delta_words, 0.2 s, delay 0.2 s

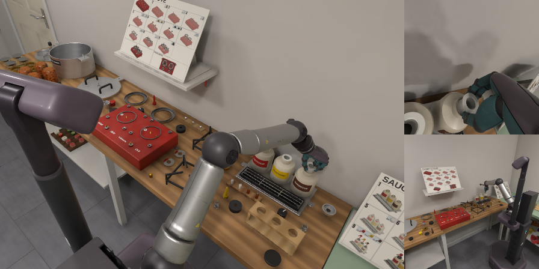R 474 794 750, 7 100 -2, 99 -6 9, 23, tips 14 26 124, 25 65 125, 6 63 125, -10 43 55, -22 42 51. Base. Camera 942, 3 65 76, 100 -5 0

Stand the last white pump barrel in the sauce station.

R down 2 close 14t501504499i500496499m500499500r500500500l500500500
